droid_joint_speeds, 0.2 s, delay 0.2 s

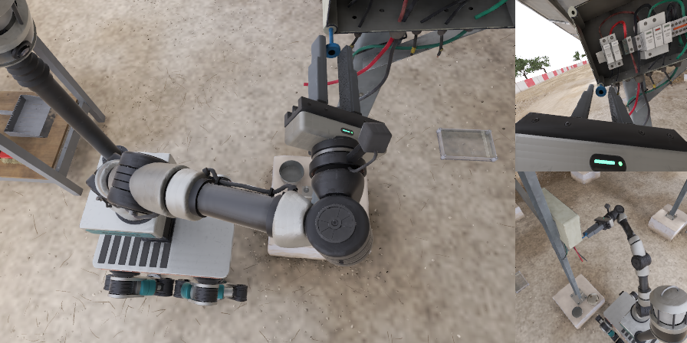R joints 32 35 24 40 81 107 134, 527 65 1118, -2 100 0, 90 2 -43, 35. Torso joints 17. Camera 465 -306 1498, -8 41 -91, 100 8 -5

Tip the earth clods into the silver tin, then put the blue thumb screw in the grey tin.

[0.04, 0.01, 0.09, 0.01, -0.06, -0.03, -2.26, 0.89, 0.000]
